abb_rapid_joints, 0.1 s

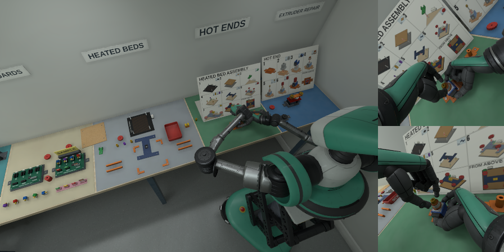R joints 21 16 -39 100 34 -38 58, 495 99 33, 0 86 -52, 100 0 1, 21, tips 15 22 124, 16 71 125, 6 45 63, -10 43 56, -22 42 51. L joints 71 51 -74 116 47 -67 49, 502 104 83, 1 0 -100, -95 32 -1, 9, tips 15 -29 124, 15 -64 126, 7 -43 74, -10 -40 66, -22 -39 60. Torso joints 275. Base. Camera -86 590 1061, 54 -15 -83, -31 -95 -3
T_ROB_R: MoveAbsJ [21.5,15.6,-38.9,100.5,33.5,-37.7,58.1], vmax, fine, tool0;
T_ROB_R: g_MoveTo 21.2;
T_ROB_R: Set_thumb [15.3,21.6,124.4];
T_ROB_R: Set_index [15.6,70.7,124.7];
T_ROB_R: Set_middle [6.4,44.7,62.5];
T_ROB_R: Set_ring [-9.9,42.9,56.1];
T_ROB_R: Set_little [-21.9,42.3,50.9];
T_ROB_L: MoveAbsJ [70.9,50.8,-74.3,115.6,47.3,-66.7,48.8], vmax, fine, tool0;
T_ROB_L: g_MoveTo 9.4;
T_ROB_L: Set_thumb [14.8,-29.2,124.3];
T_ROB_L: Set_index [15.0,-64.0,125.9];
T_ROB_L: Set_middle [6.6,-43.2,74.0];
T_ROB_L: Set_ring [-10.3,-40.3,65.9];
T_ROB_L: Set_little [-21.6,-38.9,59.5];
Set_torso [275.3];
Set_base [0.0,0.0,0.0];

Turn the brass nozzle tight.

T_ROB_R: MoveAbsJ [21.3,15.7,-39.0,100.1,33.4,-37.6,57.9], vmax, fine, tool0;
T_ROB_R: g_MoveTo 5.8;
T_ROB_R: Set_thumb [14.5,55.1,113.3];
T_ROB_R: Set_index [20.7,35.9,110.1];
T_ROB_R: Set_middle [6.4,44.8,62.4];
T_ROB_R: Set_ring [-10.0,43.1,56.0];
T_ROB_R: Set_little [-21.4,41.5,51.6];
T_ROB_L: MoveAbsJ [71.1,50.6,-74.5,115.4,47.6,-66.9,48.6], vmax, fine, tool0;
T_ROB_L: g_MoveTo 7.5;
T_ROB_L: Set_thumb [14.8,-31.6,124.3];
T_ROB_L: Set_index [15.5,-60.3,125.4];
T_ROB_L: Set_middle [6.4,-43.4,73.6];
T_ROB_L: Set_ring [-10.4,-40.4,65.4];
T_ROB_L: Set_little [-21.4,-38.9,59.7];
